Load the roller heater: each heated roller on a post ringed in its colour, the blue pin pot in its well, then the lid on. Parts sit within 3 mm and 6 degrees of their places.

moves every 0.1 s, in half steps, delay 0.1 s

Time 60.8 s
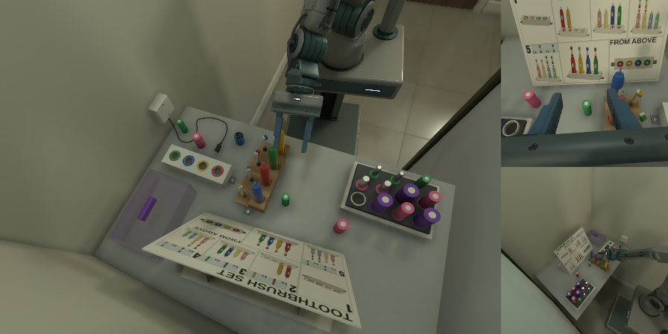C564 R504637329476555420404500528056e552548433

R386500552500532500500
R386504555503532500500
R388508556504530498500
R388512556504530498500
R388516556505530497500
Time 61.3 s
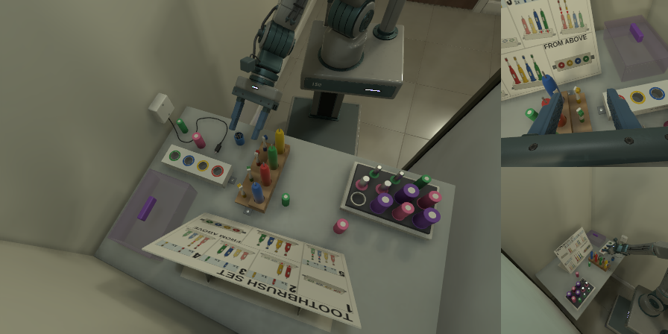C564 R475638343456557430415501553056e548548433

R389522555507530495500e456512486
R392530555508528494500e448516484
R395538554508526494500e445520481
R400548551508526494500e443524474
R407562549509524492500e438530468
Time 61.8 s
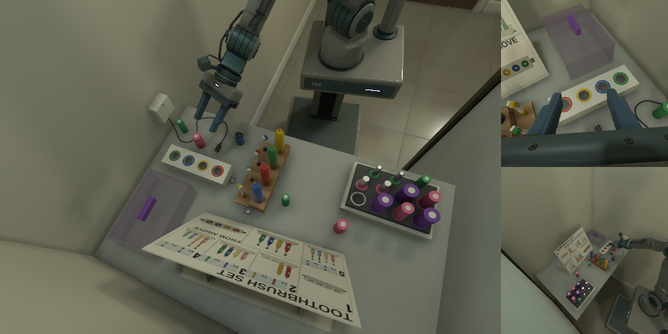C564 R448645357444563446431500573056e536552429

R421578543508522491500e440536456
R440592533508520491500e446542443
R463588521507516492500
R481570513505512494500
R495542506503508497500
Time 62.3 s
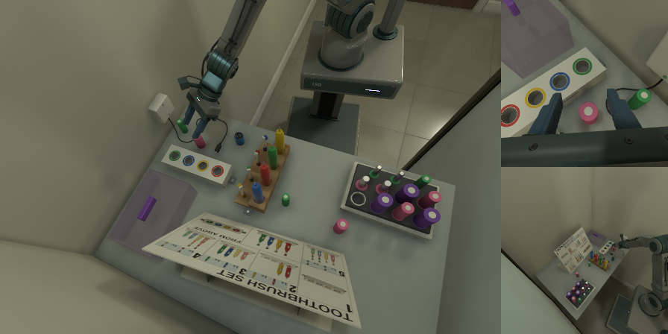C564 R432666366441571461445500583056e521561418

hold
hold
hold
R500500500
R500506500
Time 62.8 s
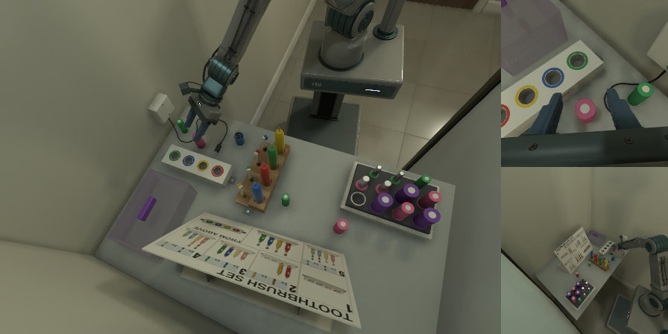C564 R431670366441572463447500585056e520564414

R500514500
R501530498
R501546498
R500548500
R500538500
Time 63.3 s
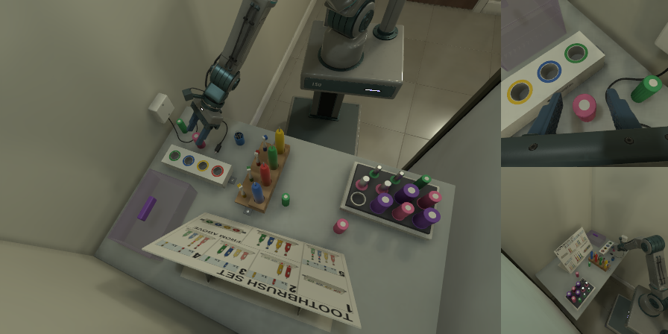C564 R432677366441572463447500585056e518567409

R502522501
hold
hold
hold
hold
R498500499500500500463
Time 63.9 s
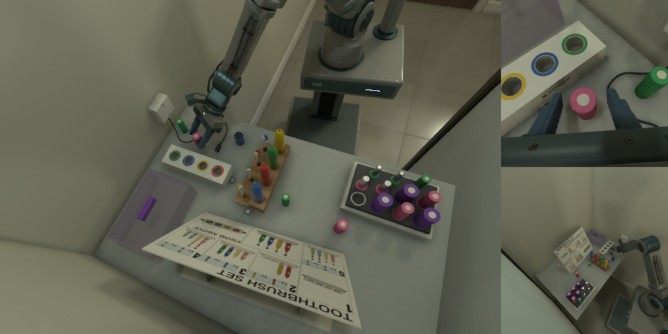C564 R432681366441572463447500585056e517570406

hold
hold
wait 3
R500496500
R500482500
R503462500500498500500
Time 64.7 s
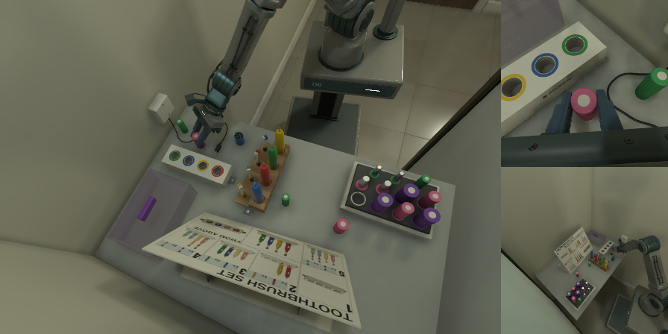C564 R431680366441572463447500585029e517570406

R508430497501492498500
R518408492501488498500
R529396488500484500500
R541402483498482499500
R554408478498482499500
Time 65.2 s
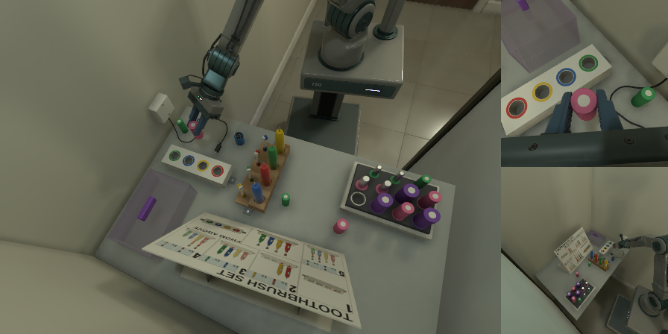C564 R436660364445572458439500580029e521560421

R568414474498480499500
R585424465500476500500e531474574
R594434462500476500500e536478560
R599446459498476499500e529486552
R603454460498474499500e520492554
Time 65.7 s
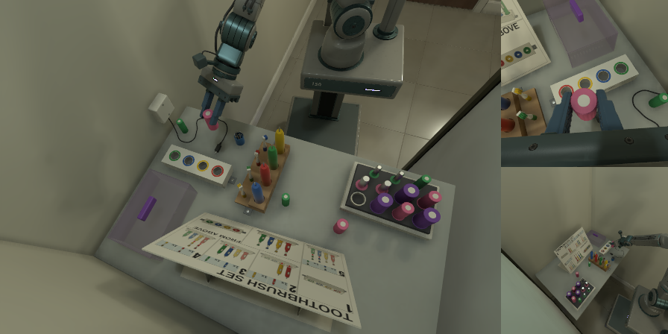C564 R456641356453572449426499567029e529552443

R606460460498474499500e512496547
R608466458498472499500e507498541
R609472457498472499500e501500533
R612476456498472499500e499502526
R613482458498472499500
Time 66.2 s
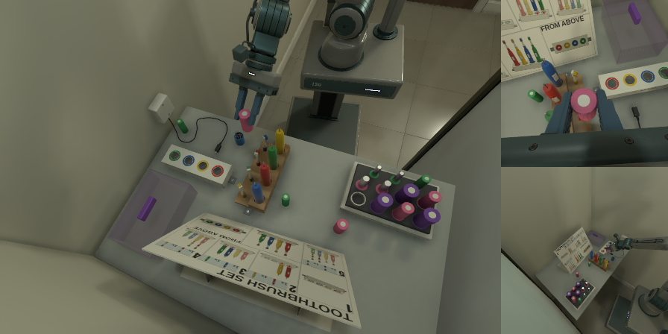C564 R483632346466572440412499548029e533550453

R615486459498472499500
R613488458498472499500e486504504
R613492458498472499500e483506496
R613494458498472499500e486504485
R615496459501472498500e496500478
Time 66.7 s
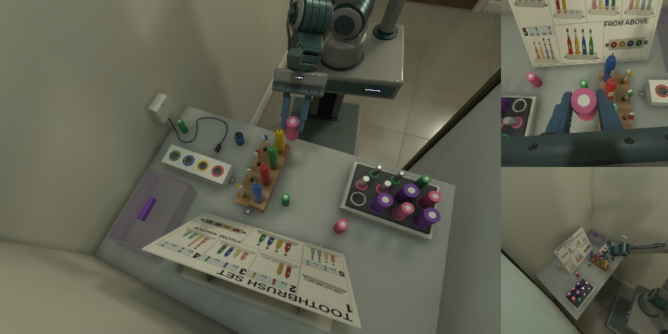C564 R512629335482572433403500526029e532551455

R613500461501474498500e501498469
R613504461500474500500
R612510462498474499500
R611516461498476499500
R608524461500478500500
